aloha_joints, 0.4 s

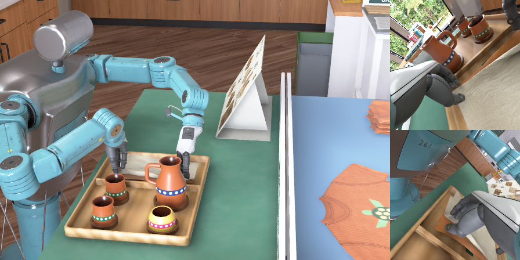R joints 99 57 -71 125 111 -70 -34, 423 -138 42, 0 0 -100, -18 98 0, 25, tips 15 27 124, 21 67 125, 4 66 125. L joints 114 2 -93 56 114 -57 -31, 627 -97 41, 0 0 -100, -17 99 0, 25, tips 15 -27 125, 21 -67 125, 4 -66 125. Torso joints 111. Base. Camera 1124 -1454 866, -29 85 -43, 95 32 -1
[1.996, 0.027, -1.623, 0.981, 1.987, -1.003, -0.538, 0.26, 0.015, -0.027, 0.125, 0.021, -0.067, 0.125, 0.004, -0.066, 0.125, 1.732, 0.995, -1.247, 2.186, 1.941, -1.226, -0.599, 0.26, 0.015, 0.027, 0.124, 0.021, 0.067, 0.125, 0.004, 0.066, 0.125, 0.111, 0.000, 0.000, 0.000]

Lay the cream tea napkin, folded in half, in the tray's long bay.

[2.013, 0.030, -1.610, 0.984, 1.991, -1.021, -0.531, 0.26, 0.015, -0.027, 0.125, 0.021, -0.068, 0.125, 0.004, -0.067, 0.125, 1.754, 0.986, -1.231, 2.181, 1.962, -1.246, -0.582, 0.26, 0.015, 0.026, 0.125, 0.021, 0.067, 0.126, 0.004, 0.068, 0.125, 0.111, 0.000, 0.000, 0.000]
